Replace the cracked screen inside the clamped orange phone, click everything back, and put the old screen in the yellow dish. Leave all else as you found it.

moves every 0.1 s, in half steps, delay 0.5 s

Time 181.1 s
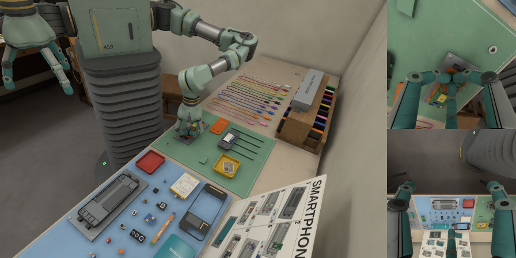C540 R411563373500600500589500545142t500418647i571541647m429541647e345529368 L503636408500600500411500455008t500512633i510495633m489494633e551563458

L499478501t500495500
L500476503t500495500i495502500m505503500
L501472501t500495500i495503500m505503500
L501474501t500495500i496503500m505503500
L499480501t500498499i497502498m503502498
Lt500497497i495503496m505503496
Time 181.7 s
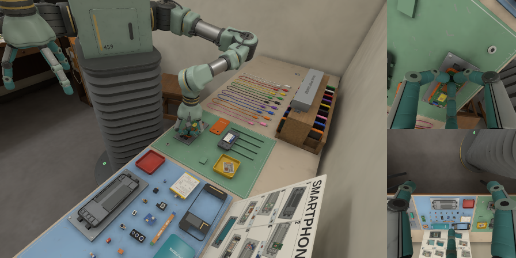C540 R411563373500600500589500545142t500418647i571541647m429541647e345529368 L502635408500600500411500455009t500512632i511494633m489494633e551562458

Lt500496497
Lt500496498
hold
L501500501
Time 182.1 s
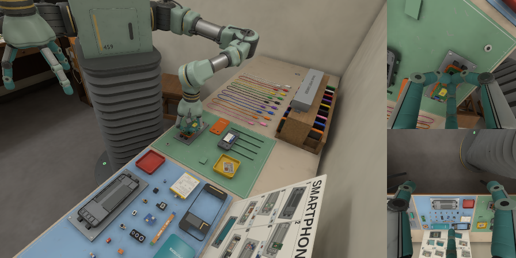C540 R410563373500600500589500545142t500418647i571541647m429541647e345529368 L503631408500600500411500455000t500507634i507496634m493496634e551560458

L501514501
L501530501
L501536501
L500532503t500497498
L500528503
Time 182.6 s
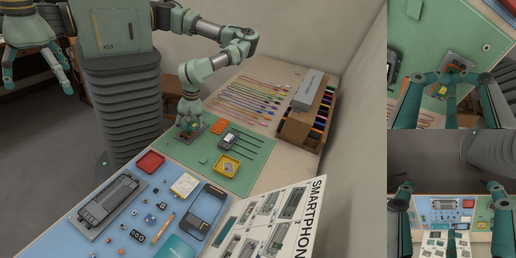C540 R410563373500600500589500545142t500418647i571541647m429541647e345529368 L502630408500600500411500455000t500507633i507496634m493496634e551559458

L500528503t500493496i490506493m510506493
L500526503t500484488i479513480m521512481
L499522504t500478481i472517467m528517468
L500506506t500477480i471518465m529517466
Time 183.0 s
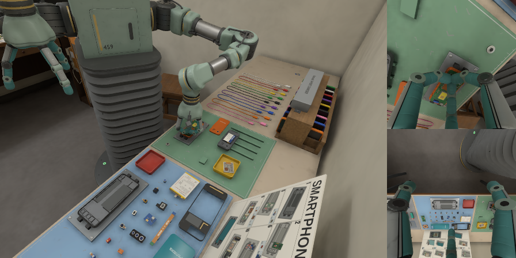C540 R410563373500600500589500545142t500418647i571541647m429541647e345529368 L503635408500600501411500455000t500507633i507496634m493496634e551562458

L500490506t500478480i471518466m528517467
L500472506t500484486i477515476m523514477
L497460506t500497496i492506492m508505492
L499462504t500507501i504499500m496498500
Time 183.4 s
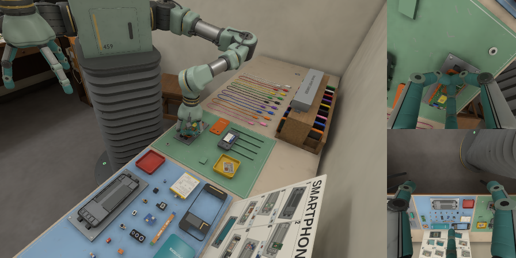C540 R410563373500600500589500545142t500418647i571541647m429541647e345529368 L503636408500600499411500455000t500505631i506495632m494496631e550563458

Lt500507501i506497501m495497501
hold
hold
hold
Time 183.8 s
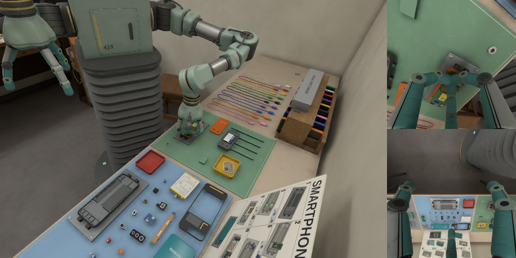C540 R411564372500600500589500545142t500418647i571541647m429541647e346530368 L503634408500600501411500455000t500505632i505496632m494496632e551562458

L486500494t500504500i503498500m496498500
L471502487t500505500i504498499m495497500
L447506474
L430508462
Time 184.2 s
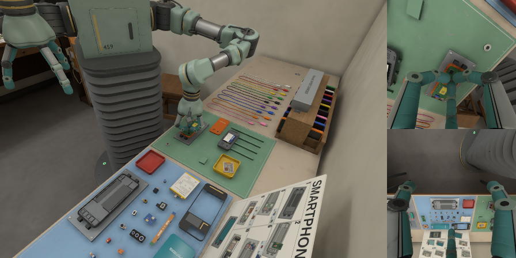C540 R410563373500600500589500545142t500418647i571541647m429541647e345529368 L503630408500600500411500455008t500512633i510494633m490494633e551559458

L417512455
L417514455
L437518466
L458522479499500501500
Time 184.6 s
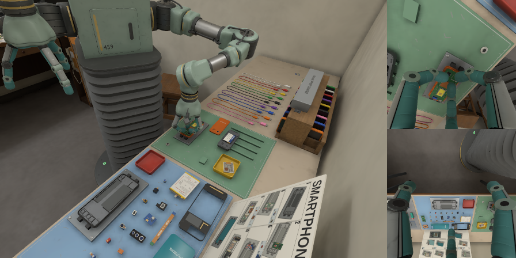C540 R411563373500600500589500545142t500418647i571541647m429541647e345529368 L500631407500600500411500455016t500516633i513492633m486492633e550560456

L482518493
hold
hold
hold
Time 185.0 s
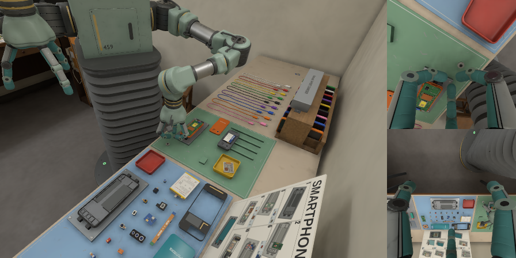C540 R410563373500600500589500545142t500418647i571541647m429541647e345529368 L486633399500600501411501455019t500517633i515492632m485491633e541562444

hold
L500510503
L500522503
L499528504
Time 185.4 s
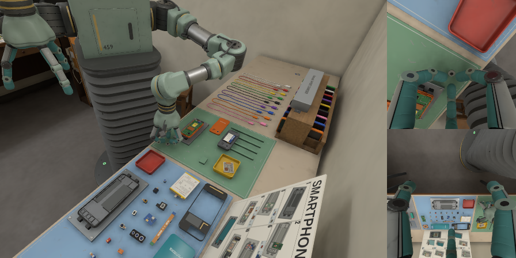C540 R410563373500600500589500545142t500418647i571541647m429541647e345529368 L482636397500600500411500455019t500517633i515492632m485491633e537565440

L500522503
L500512503
hold
hold
Lt500495500i497502500m504502500
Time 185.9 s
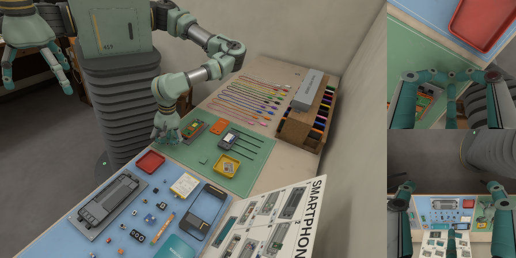C540 R410563373500600500589500545142t500418647i571541647m429541647e345529368 L482638397500600500411500455019t500517633i515492632m485491633e537566440

Li496502500m505503500
Lt500495500i496502500
Lt500496500i496502500m504503500
Lt500499499i498501499m502501498
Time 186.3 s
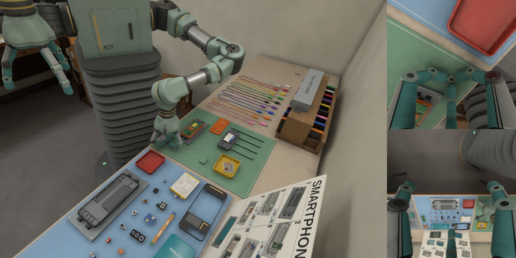C540 R410563373500600500589500545142t500418647i571541647m429541647e345529368 L482641397500600500411500455019t500517633i515492632m485491633e536568440

Lt500497497i496503496m505503495
hold
Lm505503497
hold
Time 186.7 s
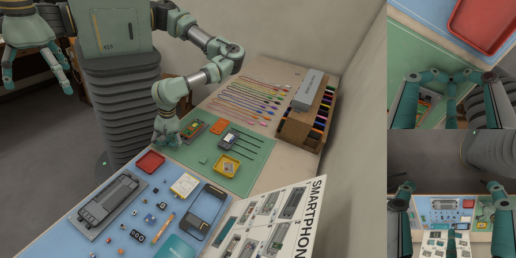C540 R410563373500600500589500545142t500418647i571541647m429541647e345529368 L482641397500600500411500455010t500512633i512493633m489493633e536568440

hold
L500494503
L500488503
L500476503
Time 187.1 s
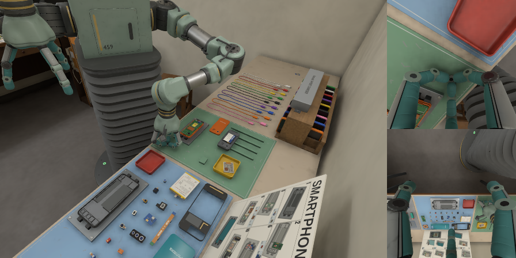C540 R410563373500600500589500545142t500418647i571541647m429541647e345529368 L482641397500600500411500455010t500512633i512494632m489493632e536568440

L500468503
L500462503
L500464503
L500474500
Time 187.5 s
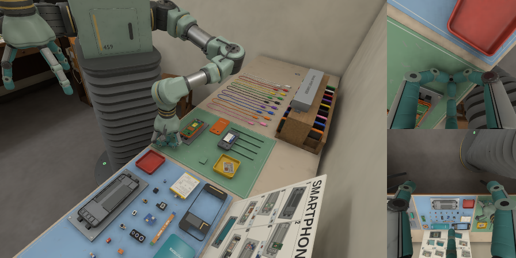C540 R410563373500600500589500545142t500418647i571541647m429541647e345529368 L482641397500600500411500455010t500512633i512494632m489493633e536568440

hold
L500494503
hold
hold
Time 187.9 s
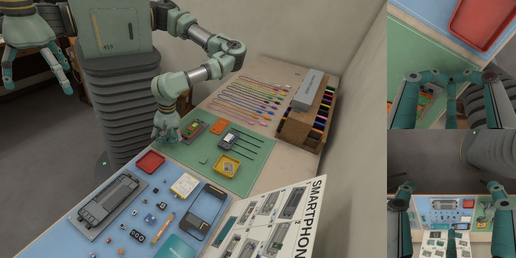C540 R410563373500600500589500545142t500418647i571541647m429541647e345529368 L482636397500600500411500455010t500512633i512494632m489493633e537566440

hold
hold
L512498513
L526498525
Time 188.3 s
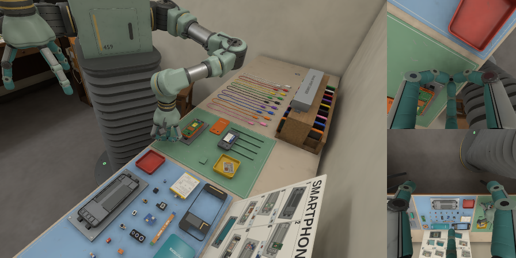C540 R410563373500600500589500545142t500418647i571541647m429541647e345529368 L482634397500600500411500455010t500512633i512494632m489493633e537563439

L547498543
L560498556
L565496562
L563496559
L547502543
L529506527
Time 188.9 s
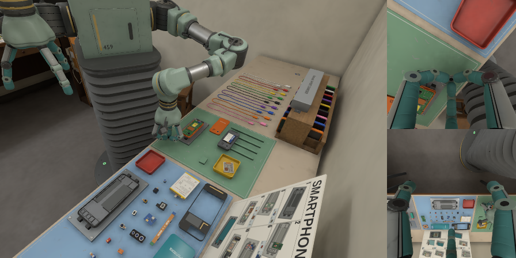C540 R410563373500600500589500545142t500418647i571541647m429541647e345529368 L484634398500600500411500455010t500512633i512494632m489493633e539563441

L512506513
Li495502498
hold
hold
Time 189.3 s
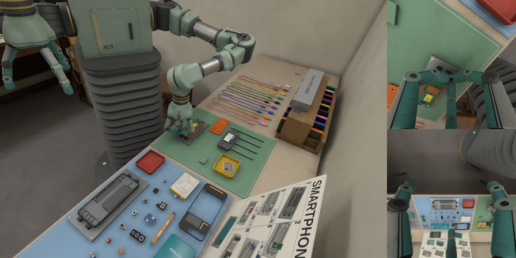C540 R411563373500600500589500545142t500418647i571541647m429541647e345529368 L495634408500600500411499455010t500512633i512494632m489493633e548562453

hold
L499502501
L499506501
hold
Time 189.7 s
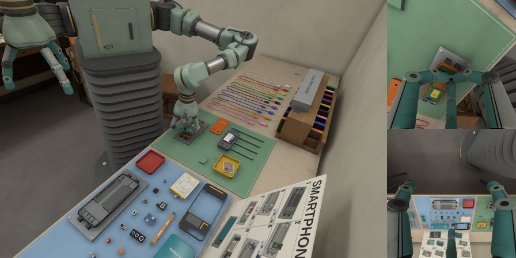C540 R411563373500600500589500545142t500418647i571541647m429541647e345529368 L499635411500600500411500455010t500512633i512493632m489493633e550562457

L500502503t500498498i497501497m504502497
Lt500499499i499501499m501501499
Lt500501500i501500500m499499500
Lt500502500i502499501m498499500
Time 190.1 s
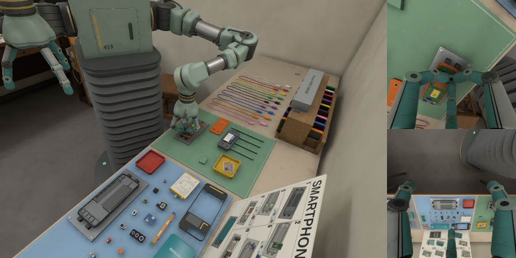C540 R410563373500600500589500545142t500418647i571541647m429541647e345529368 L499635411500600500411500455010t500512633i511493633m489493633e550562457

Lt500504500i503498501m497498500
Lt500503500
Li503498501
Li504498501
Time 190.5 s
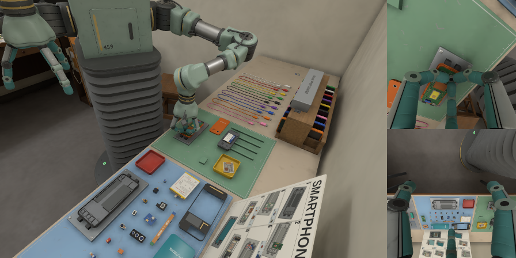C540 R410563373500600500589500545142t500418647i571541647m429541647e345529368 L499636411500600500411500455010t500513632i511493632m488494633e550563457

Li504497502
hold
Li504497503
hold
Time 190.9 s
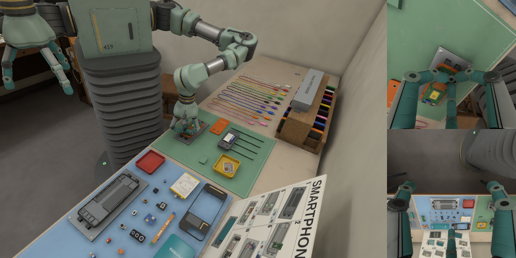C540 R410563373500600500589500545142t500418647i571541647m429541647e345529368 L499636411500600500411500455015t500516632i512493632m486492633e550563457

hold
L501492501i505497503
L501486501t500496500i499500502m504502499
L501480501t500495500i497502501m505503499
L499476501t500495500i495503499
L497472503t500496500i495503499m504502500
L497472503t500496500i495503499m504502500
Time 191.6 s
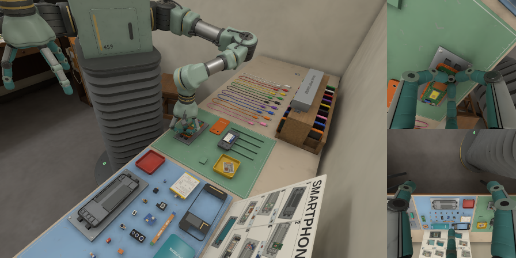C540 R410563373500600500589500545142t500418647i571541647m429541647e345529368 L498636411500600500411500455017t500516632i513492632m485492633e550563457

L500480503t500496500i496503500m504502500
Lt500495500i496503500m504502500
Li496502500m504502500
Lt500498499i497502498m503502498
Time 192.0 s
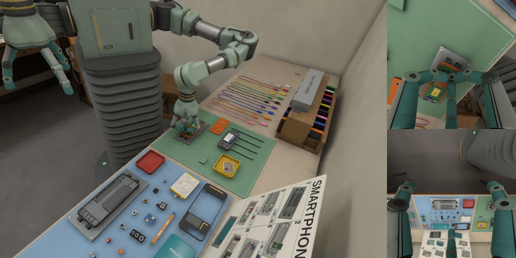C540 R411563373500600500589500545142t500418647i571541647m429541647e345529368 L499633411500600500411500455009t500512632i512493633m489494632e551561457

Lt500497498i496503497m504503497
L500500503t500496497m505503496
L500514503i496503497
L500530503
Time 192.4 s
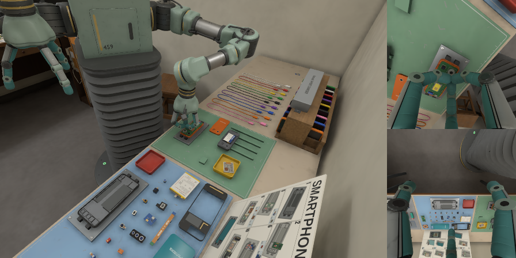C540 R410563373500600500589500545142t500418647i571541647m429541647e345529368 L499630411500600500411500455000t500507633i508496633m493496633e551559457

L500536503
L499534501m504503497
L499528501
L499528501t500493495i490506493m509506493
L500528503t500484488i479512481m520513481
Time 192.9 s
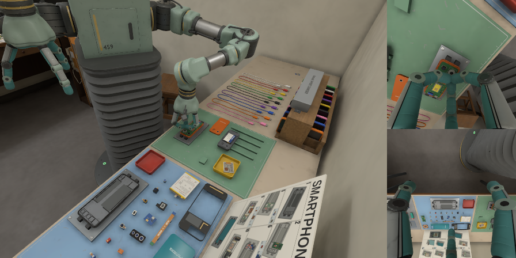C540 R410563373500600500589500545142t500418647i571541647m429541647e345529368 L499631411500600500411500455000t500507634i507496634m493496634e551559457

L500524503t500477479i471517467m528518467
L501508504t500477480i472517467m528518467
L501490504501500499500t500478481
L501472504t500485487i478513478m521514478
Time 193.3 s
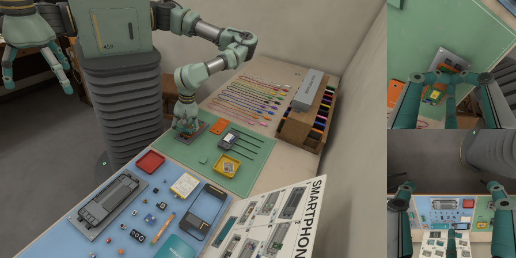C540 R410563373500600500589500545142t500418647i571541647m429541647e345529368 L499635411500600500411500455000t500507632i507495633m494495632e550562457

L500460503t500499496i494504493m506505493
L497462503t500509500i506497500m493497500
Lt500510501i508495501m492496501
hold
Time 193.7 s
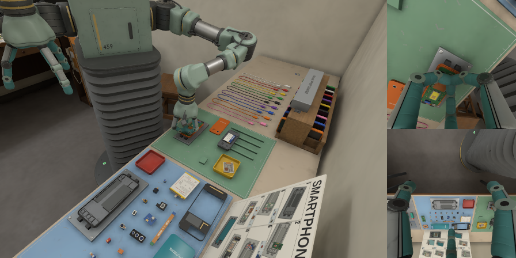C540 R410563373500600500589500545142t500418647i571541647m429541647e346530368 L499636411500600500411500455000t500504631i506496631m495495631e550563457

hold
Lm498499501
L501498501
L500492503
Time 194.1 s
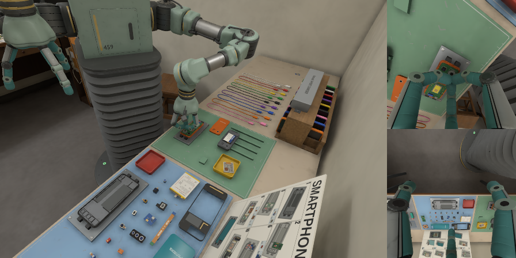C540 R411563373500600500589500545142t500418647i571541647m429541647e345529368 L499631411500600500411500455003t500510631i508496631m492495630e551559457

L500486503
L500478503
L500476503
L500480503
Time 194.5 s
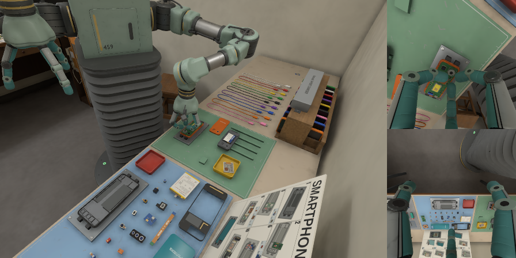C540 R411563373500600500589500545142t500418647i571541647m429541647e345529368 L499630411500600500411500455015t500516632i514492633m487492632e551559457

hold
hold
L499498501
hold
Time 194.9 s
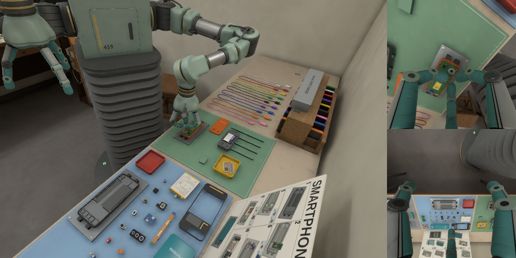C540 R410563373500600500589500545142t500418647i571541647m429541647e345529368 L499628411500600500411500455015t500516632i514492633m487492633e551558457

hold
Lt500508506i506496506m493496506
Lt500524514i524486515m475486515
Lt500548516i543475516m457475516
Lt500552508i544475508m456475508
Lt500539499i535480498m466480498
Lt500520496
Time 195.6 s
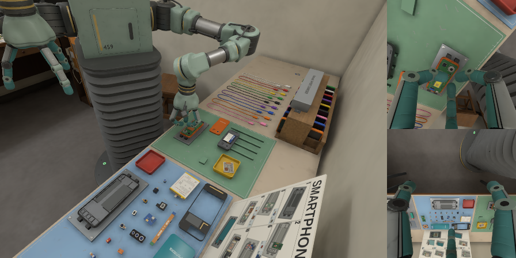C540 R411563373500600500589500545142t500418647i571541647m429541647e345529368 L499627411500600500411500455015t500516632i514492633m487492633e551557457

hold
hold
L501498501t500499500i499500500m500501500
L513498499500496500500t500486500i491505500m508505500
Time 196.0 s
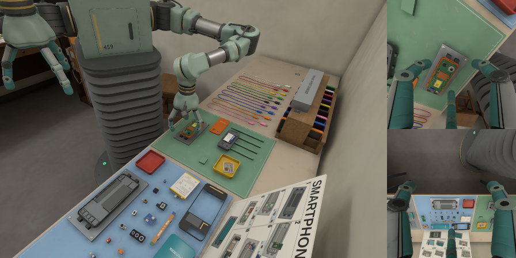C540 R410563373500600500589500545142t500418647i571541647m429541647e345529368 L499627411500600500411500455106t500562650i553470651m447469651e551557457

L526498495499492501500t500486500i489506500m511507500
L534498492499488501500t500489500i490506500m510506500
L538498491499486501500t500494500i490506500m510506500
L538498491499486501500t500496500i490506500m510506500
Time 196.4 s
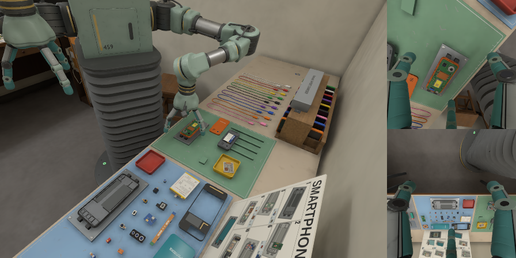C540 R410563373500600500589500545142t500418647i571541647m429541647e345529368 L499627411500600500411500455142t500582646i571459646m430459646e551557457

L540498489500486500500t500496500i490506500m510506500
L538500491500486500500t500495500i490506500m510506500
L538500491500486500500t500493500i490506500m510506500
L538498491499484501500t500492500i490506500m510506500
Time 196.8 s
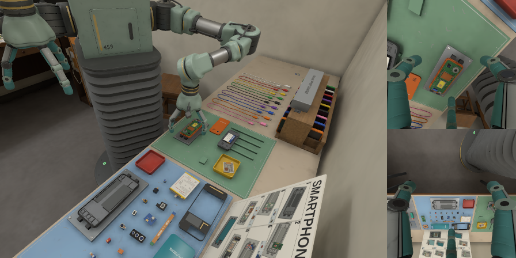C540 R410563373500600500589500545142t500418647i571541647m429541647e345529368 L502627410500600500412500452121t500567647i560465647m441466647e552557459

L538498491499486501500t500491500i496502500m504502500
L538498491497486500500t500491500i496503500m504502500
L538498491499486499500t500492500
L538498491500484500500t500500499i498501500
